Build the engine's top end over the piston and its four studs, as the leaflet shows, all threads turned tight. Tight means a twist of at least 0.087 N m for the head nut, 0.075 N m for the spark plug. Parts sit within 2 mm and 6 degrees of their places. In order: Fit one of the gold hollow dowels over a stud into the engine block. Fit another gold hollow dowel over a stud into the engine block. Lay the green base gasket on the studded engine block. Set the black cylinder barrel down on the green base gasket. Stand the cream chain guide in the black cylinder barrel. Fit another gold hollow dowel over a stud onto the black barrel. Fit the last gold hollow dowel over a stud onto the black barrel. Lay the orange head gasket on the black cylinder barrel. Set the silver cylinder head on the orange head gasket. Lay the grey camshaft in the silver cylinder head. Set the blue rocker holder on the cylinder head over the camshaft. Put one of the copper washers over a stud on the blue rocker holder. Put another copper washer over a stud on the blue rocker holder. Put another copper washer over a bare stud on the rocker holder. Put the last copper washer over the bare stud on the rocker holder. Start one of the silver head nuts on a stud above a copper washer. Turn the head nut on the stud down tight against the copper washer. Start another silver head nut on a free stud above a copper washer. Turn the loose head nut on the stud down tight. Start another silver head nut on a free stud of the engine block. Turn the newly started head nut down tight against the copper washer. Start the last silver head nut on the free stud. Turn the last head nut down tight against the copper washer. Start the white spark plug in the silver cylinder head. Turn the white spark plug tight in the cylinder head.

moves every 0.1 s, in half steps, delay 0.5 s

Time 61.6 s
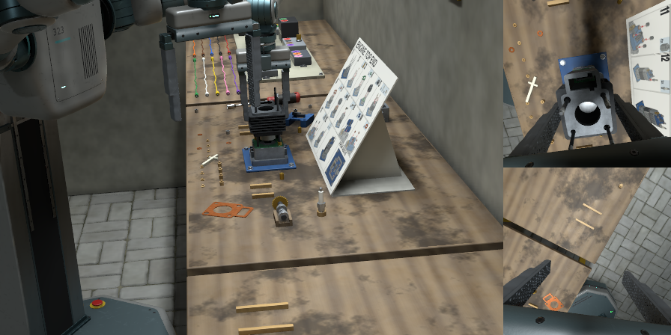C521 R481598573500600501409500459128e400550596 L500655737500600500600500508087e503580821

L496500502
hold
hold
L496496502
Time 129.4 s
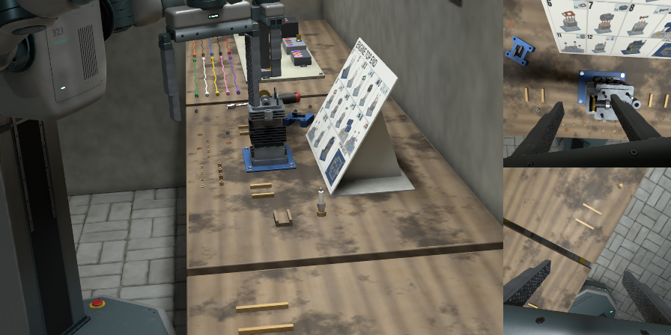C521 R481598573500600501409501459128e401551596 L505628755500600499531500405084e498580835

L536588627501450499500
L532596619503450500500
L527602601501452499500
L521600578501456499500
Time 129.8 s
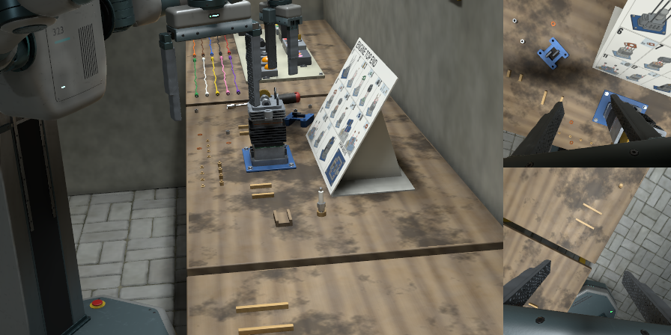C521 R481598573500600501409500459128e401550596 L512634776500600499555500417084e486584856

L514590553501464499500
L507574531501474499500
L502552515501482499500
L499534507501488499500
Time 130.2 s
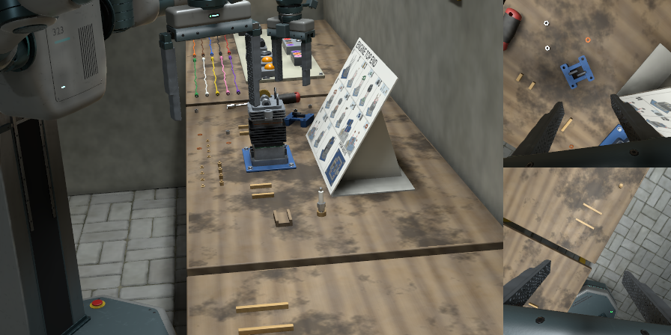C521 R481598573500600501409500459128e401550596 L520651800499600500579500439084e473589869

L499516501
hold
L499500499
hold
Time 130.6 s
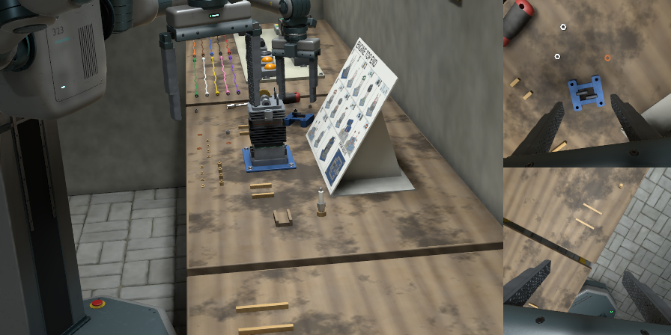C521 R481598573500600501409500459128e401550596 L522666809500600500590500456084e468592874

hold
L499514501
L499530501
L499542501
